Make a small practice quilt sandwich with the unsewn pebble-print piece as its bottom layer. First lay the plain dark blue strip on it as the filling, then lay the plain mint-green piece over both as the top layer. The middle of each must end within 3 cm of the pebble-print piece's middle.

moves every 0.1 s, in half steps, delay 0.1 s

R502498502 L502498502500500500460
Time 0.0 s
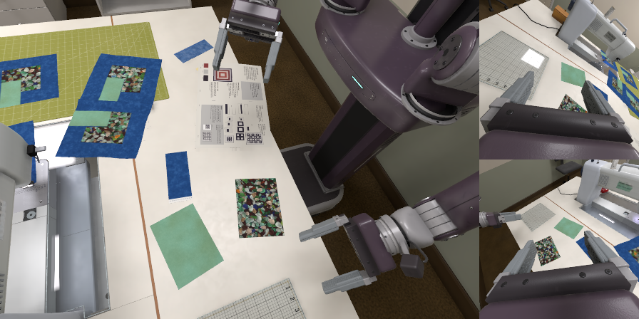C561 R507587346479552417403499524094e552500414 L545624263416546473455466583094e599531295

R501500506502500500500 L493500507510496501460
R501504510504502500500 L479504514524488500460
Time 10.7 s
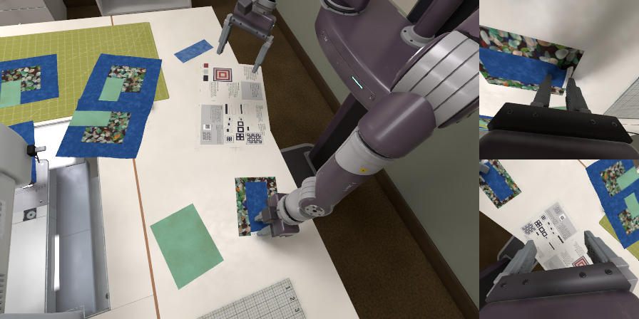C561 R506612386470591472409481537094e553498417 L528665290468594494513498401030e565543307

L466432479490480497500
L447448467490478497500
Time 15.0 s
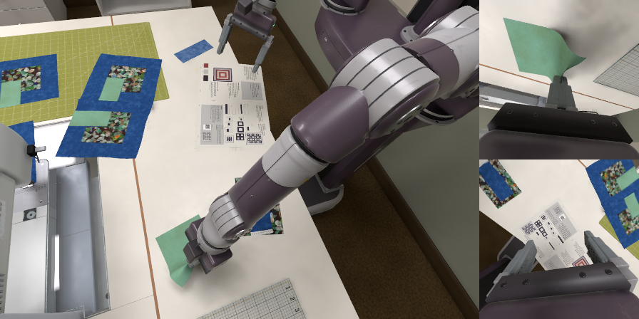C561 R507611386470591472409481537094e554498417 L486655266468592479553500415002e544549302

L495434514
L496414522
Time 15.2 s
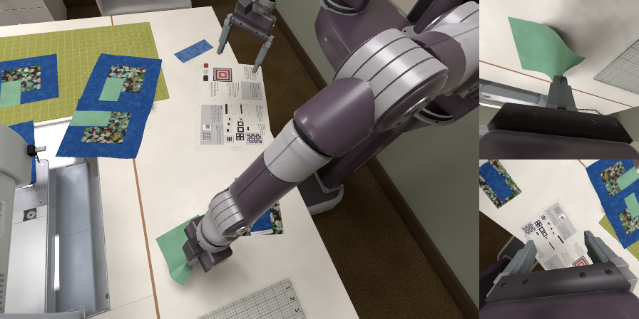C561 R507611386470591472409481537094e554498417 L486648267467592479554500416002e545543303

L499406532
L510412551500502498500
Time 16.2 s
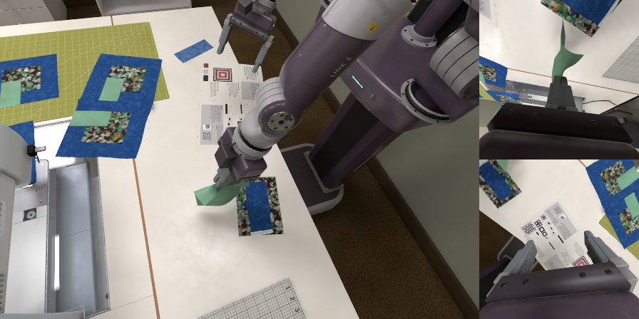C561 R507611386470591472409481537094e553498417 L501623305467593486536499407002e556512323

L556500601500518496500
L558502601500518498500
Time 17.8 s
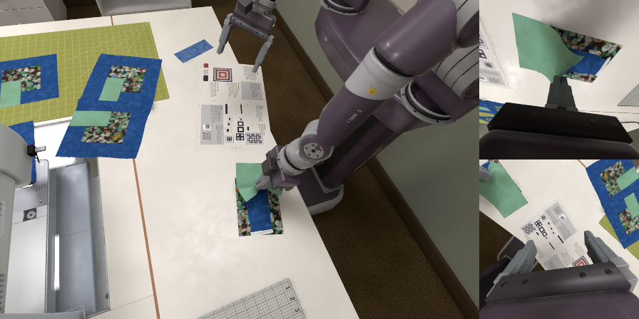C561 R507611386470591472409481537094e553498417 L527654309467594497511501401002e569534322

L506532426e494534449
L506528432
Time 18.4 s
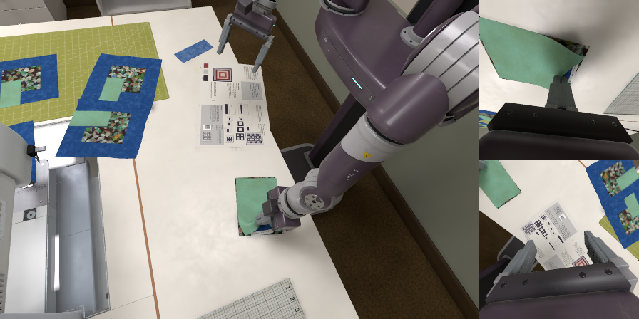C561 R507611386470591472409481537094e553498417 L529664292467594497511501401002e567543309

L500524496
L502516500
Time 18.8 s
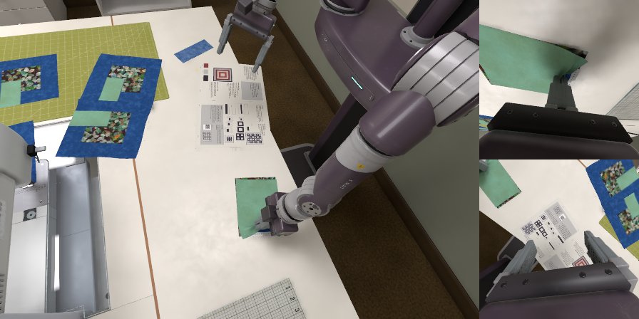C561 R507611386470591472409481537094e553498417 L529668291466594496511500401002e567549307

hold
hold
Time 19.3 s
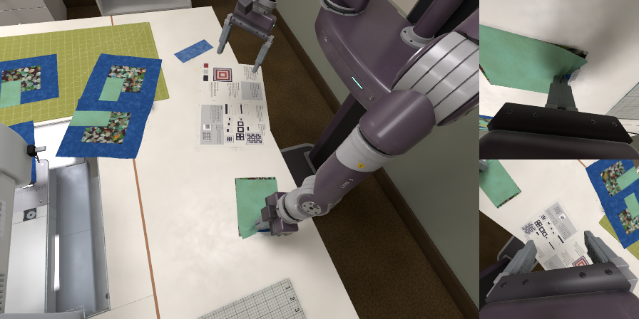C561 R507611386470591472409481537094e553498417 L529668291467594496511500401007e567549308

L502500500500500500500
L502494500
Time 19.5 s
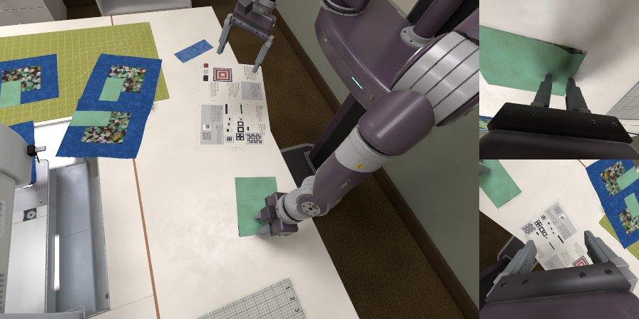C561 R507611386470591472409481537094e553498417 L529668291467594496511500401030e567549307

L502472500
L502454500
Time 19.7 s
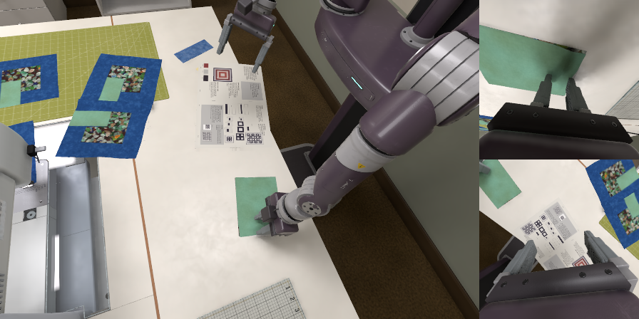C561 R506612386470591472409481537094e553498417 L529666291467594496511500401030e567546308

L502466502
L502486502
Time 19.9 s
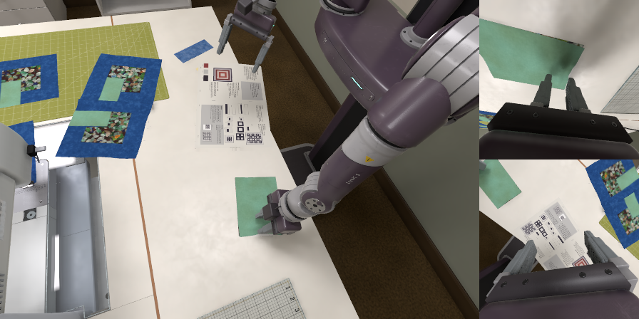C561 R507611386470591472409481537094e553498417 L529662291467594496511500401030e567542308

hold
L500498500
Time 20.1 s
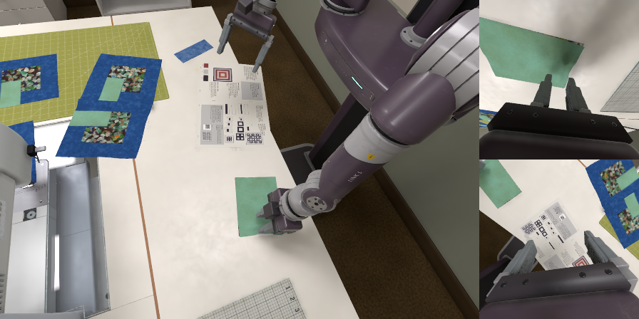C561 R507611386470591472409481537094e553498417 L529662291467594496511500401030e567542308

L500492500500500500540
L502462500500500500540
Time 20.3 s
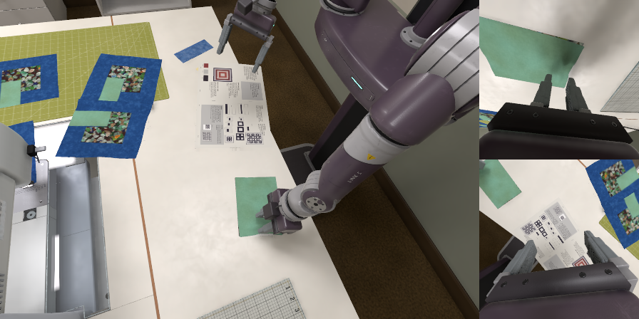C561 R507611386470591472409481537094e553498417 L529661291467594496511500401045e567542308

L502428498500500500540
L505410486500500500524
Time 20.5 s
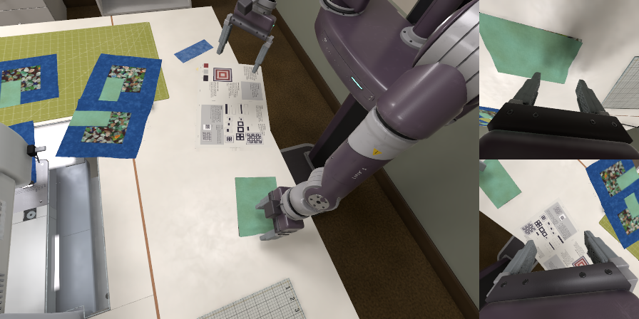C561 R507611386470591472409481537094e553498417 L529656291467594496511500401075e567539308

L508406475
L511418467
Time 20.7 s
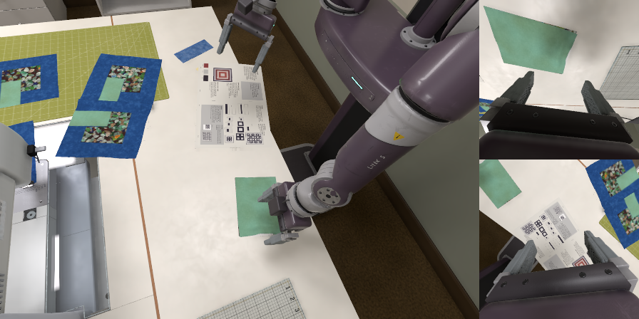C561 R507611386470591472409481537094e553498417 L529643287466594496511500401094e569524306

L509436467
L506464480
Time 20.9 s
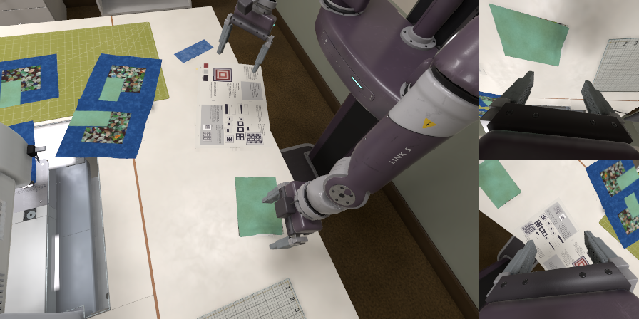C561 R507611386470591472409481537094e553498417 L530637284467594496511500401094e569520305

hold
hold
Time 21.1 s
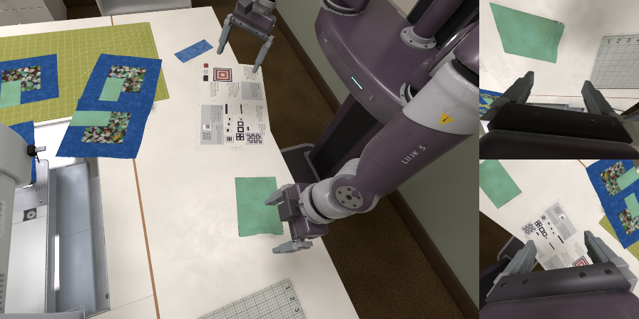C561 R507611386470591472409481537094e553498417 L530635283467594496511500401094e570516303

hold
L502498502
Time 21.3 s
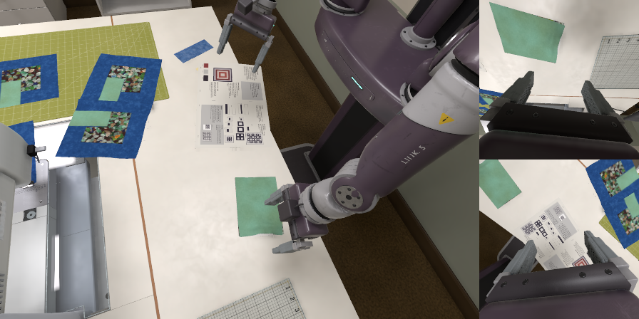C561 R507611386470591472409481537094e553498417 L530635283467594496511500401094e570516303

hold
hold
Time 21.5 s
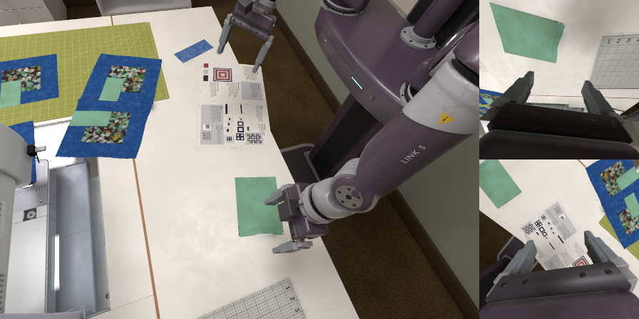C561 R507611386470591472409481537094e553498417 L530635283467594496511500401094e570516303

hold
hold
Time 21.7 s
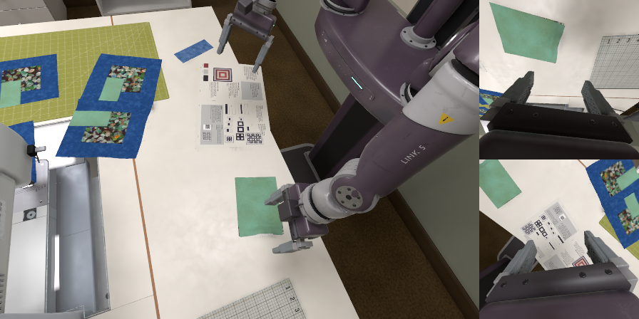C561 R507611386470591472409481537094e553498417 L531635283467594496511500401094e570516303

hold
hold
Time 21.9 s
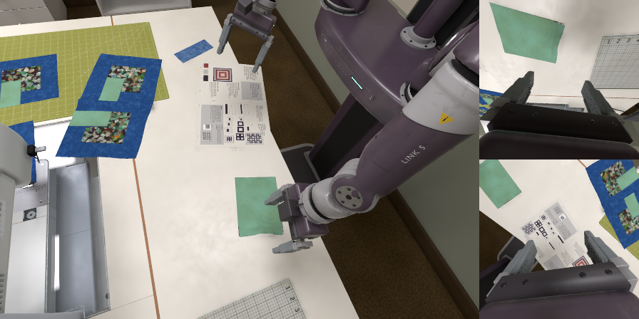C561 R507611386470591472409481537094e553498417 L531635283467594496511500401094e570516303

done
